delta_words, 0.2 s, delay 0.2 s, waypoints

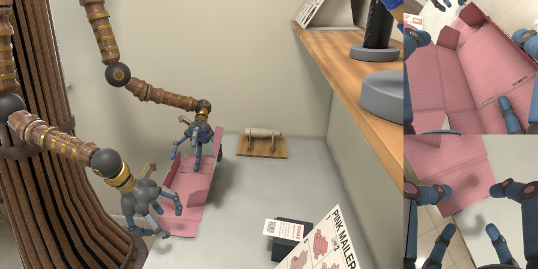R -137 671 838, 48 86 17, 28 4 -96, 89, tips 0 -54 179, 55 0 179, 0 55 179, -54 0 179. L -36 638 1214, -12 47 -87, -99 0 13, 174, tips 0 97 179, 94 0 179, -2 -96 179, -87 6 179. Base. Camera 1490, -1 40 92, 100 2 0

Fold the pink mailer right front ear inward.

R near 1 tipaway 0 open 1t500500500i500500499m500500500r500500500 L left 8 down 16 near 6 tipaway 4 ccw 1 close 15t500495501i500500500m502503500r448503479 B500500500
